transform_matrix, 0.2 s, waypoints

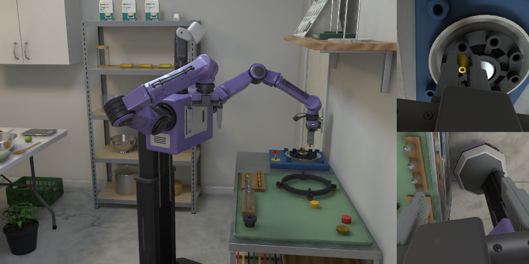R 346 -295 359, 0 0 -100, -81 -59 0, 94. L 510 557 106, 0 0 -100, 41 -91 0, 15. Base. Camera 1060 -1536 705, -50 83 -25, 86 51 0
right matrix: 0.590 -0.807 0.001 0.346 -0.807 -0.590 0.000 -0.295 0.000 -0.001 -1.000 0.359; gripper: 0.094
left matrix: 0.914 0.406 -0.003 0.510 0.406 -0.914 -0.005 0.557 -0.005 0.003 -1.000 0.106; gripper: 0.015
base: 0.000 0.000 0.000

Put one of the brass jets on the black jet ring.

right matrix: 0.590 -0.807 0.000 0.345 -0.807 -0.590 0.000 -0.295 0.000 0.000 -1.000 0.359
left matrix: 0.914 0.406 0.001 0.513 0.406 -0.914 -0.002 0.560 0.001 0.002 -1.000 0.105; gripper: 0.000
